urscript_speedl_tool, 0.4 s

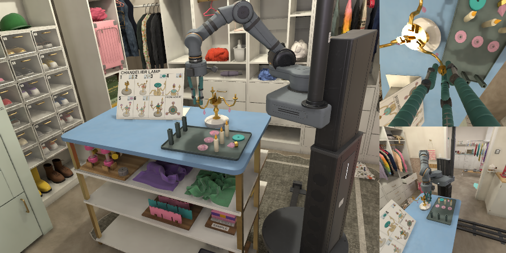R 5 446 1270, 0 100 1, 54 1 -84, 24. Base. Camera 599, -4 41 91, 100 9 0

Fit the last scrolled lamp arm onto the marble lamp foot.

speedl(in_tool([0.000, 0.001, 0.000, 0.00, 0.00, 0.00]), a=5)
rq_move(127)
set_base([0.000, 0.000, 0.000])
